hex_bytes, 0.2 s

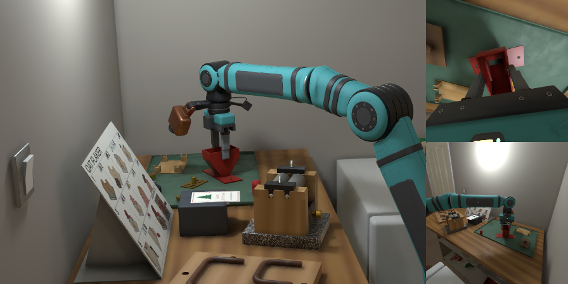R -3 541 1988, 0 100 0, 44 0 -90, 51. Base. Camera 616, -1 25 97, 100 5 0

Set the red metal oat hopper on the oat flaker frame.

80381168D7F88037FF9D4800800800
